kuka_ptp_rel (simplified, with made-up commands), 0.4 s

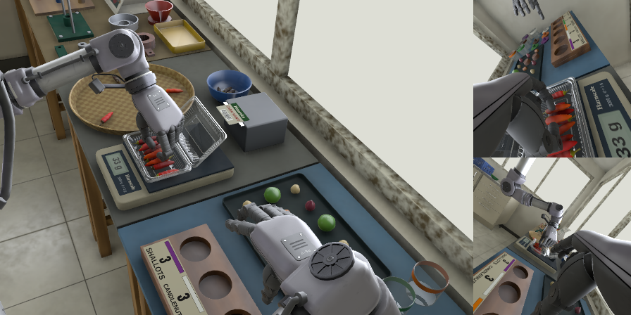R joints -5 25 117 92 -87 -67, 351 -156 887, 0 50 -86, 0 86 50, 96, tips 15 -12 123, 26 105 124, 5 106 125, -16 106 122, -40 102 103. L joints -11 14 120 48 -89 -59, 344 224 795, 0 0 -100, -33 95 0, 10, tips 15 -28 108, 22 -63 110, 5 -44 69, -11 -41 61, -27 -38 55. Torso joints 468. Base. Camera 108 -492 1432, 39 65 -65, 88 -47 6

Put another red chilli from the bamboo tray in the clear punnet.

R: PTP_REL {A1 -0.02, A2 -0.21, A3 0.03, A4 -0.15, A5 -0.07, A6 0.02}
L: PTP_REL {A1 -0.58, A2 2.90, A3 1.69, A4 2.18, A5 0.69, A6 2.30}
L: GRIP(11.0)
L: SET_thumb({thumb_x 0.0, thumb_y -0.4, thumb_z 0.0})
L: SET_index({index_x 0.6, index_y -0.2, index_z -1.0})
L: SET_middle({middle_x 0.0, middle_y 0.2, middle_z 2.8})
L: SET_ring({ring_x 0.2, ring_y 0.7, ring_z 2.1})
L: SET_little({little_x 0.3, little_y 1.0, little_z 2.0})
